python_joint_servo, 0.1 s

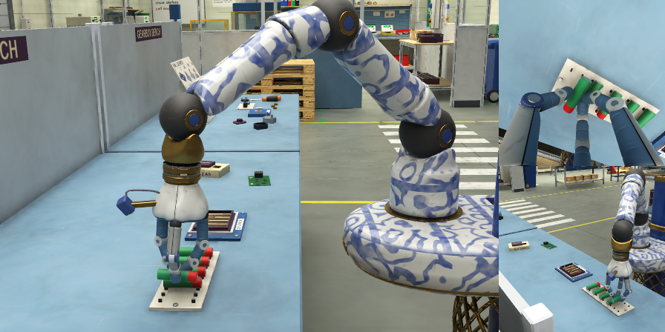R joints -34 42 2 78 -3 55 129, 529 327 911, 7 3 -100, -4 -100 -3, 10, tips 0 -24 146, 6 4 146, -6 5 146. Torso joints 511. Base. Camera 357 1224 1311, 6 -97 -24, -100 -5 -2
arm.servo_j([-0.594, 0.741, 0.035, 1.361, -0.050, 0.964, 2.254])
arm.gripper.move(0.010)
arm.move_thumb(0.000, -0.024, 0.146)
arm.move_index(0.006, 0.004, 0.146)
arm.move_middle(-0.006, 0.005, 0.146)
torso.move(0.511)
base.move(0.000, 0.000, 0.000)

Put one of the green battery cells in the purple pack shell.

arm.servo_j([-0.544, 0.497, 0.003, 1.791, -0.076, 0.541, 2.213])
arm.gripper.move(0.000)
arm.move_thumb(0.000, -0.013, 0.142)
arm.move_index(-0.006, -0.003, 0.138)
arm.move_middle(0.006, -0.003, 0.138)
